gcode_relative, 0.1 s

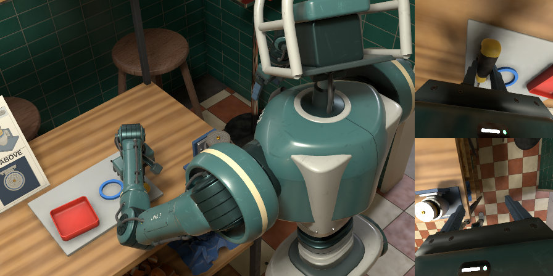R 447 -299 194, 28 3 -96, 8 -100 0, 90. L 543 143 38, 16 0 -99, 2 100 0, 28. Base. Camera -403 612 1172, 57 -45 -69, -66 -75 -5

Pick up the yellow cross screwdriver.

T2 G91 G1 X0.0 Y0.0 Z0.0 A0.0 B0.1 C0.2 S0.3
